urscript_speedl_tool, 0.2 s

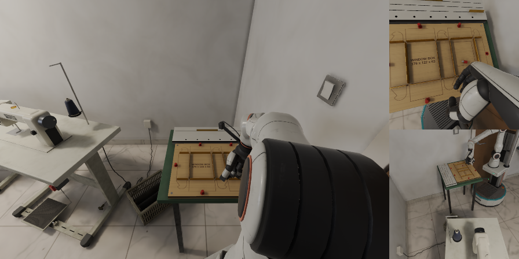R 131 591 440, -47 79 -40, 50 61 61, 13, tips 24 41 155, 25 90 157, 9 62 106, -14 57 94, -31 55 85. Base. Head -23 36. Camera 1473, 0 59 81, 100 0 0

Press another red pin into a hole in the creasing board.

speedl(in_tool([0.047, 0.027, -0.010, 0.04, 0.28, -0.53]), a=5)
rq_move(234)
set_thumb([0.000, 0.007, 0.000])
set_index([0.000, 0.000, 0.000])
set_middle([0.000, 0.000, 0.000])
set_ring([0.000, 0.000, 0.000])
set_little([0.000, 0.000, 0.000])
set_base([0.000, 0.000, 0.00])
set_head([0.00, 0.00])
